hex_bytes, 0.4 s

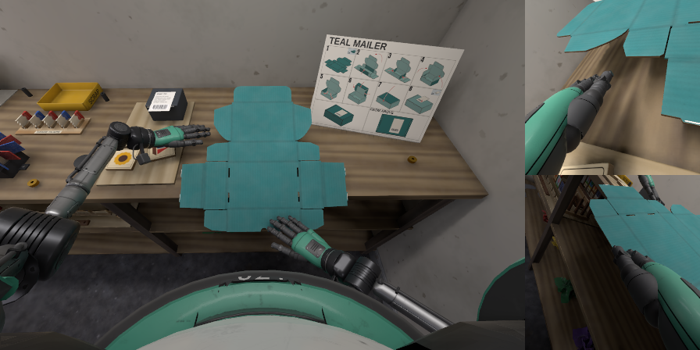R 92 643 165, -18 97 17, -69 -25 68, 30, tips 55 104 74, 27 143 97, 4 153 102, -17 145 96, -40 124 84. L -265 572 491, 21 96 16, -76 26 -59, 29, tips 55 -104 74, 27 -144 97, 4 -153 102, -17 -145 98, -39 -120 89. Base. Head -1 55. Camera 1438, 0 82 57, 100 0 0

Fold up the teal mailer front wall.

800800800800800800B188008008008008008008008008007F180A7F58008008008DA5A2A047F07D9775B1B800800800800800800800800800800800800800800800800800800800800
